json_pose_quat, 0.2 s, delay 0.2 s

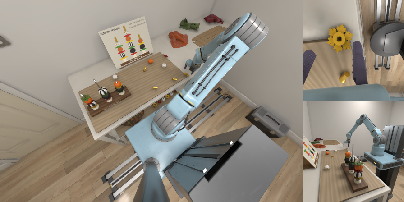R 282 -475 62, 6 -8 -100, -100 -5 -5, 66. Camera -9 147 702, 37 -27 -89, -58 -81 0
{"arm": {"position": [0.282, -0.475, 0.062], "rotation": [0.007, 0.724, -0.688, 0.047], "gripper": 0.066}}

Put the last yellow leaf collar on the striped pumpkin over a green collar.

{"arm": {"position": [0.281, -0.477, 0.039], "rotation": [-0.025, 0.757, -0.651, 0.059]}}
